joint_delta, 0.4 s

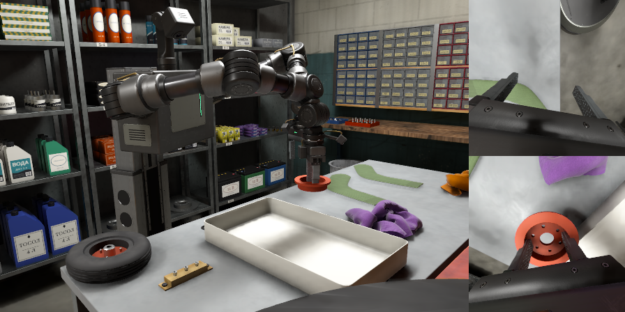R joints 103 -8 -115 63 -71 23 -48, 589 0 116, 0 0 -100, 50 -87 0, 58. L joints 116 32 -126 118 -61 10 -137, 472 249 120, 0 0 -100, -79 62 0, 110. Torso joints 698. Base. Camera 889 -1093 460, -45 86 -23, 89 46 -3

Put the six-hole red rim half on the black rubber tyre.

R501500501501499500501504 L500500500501500500500500 B500500470
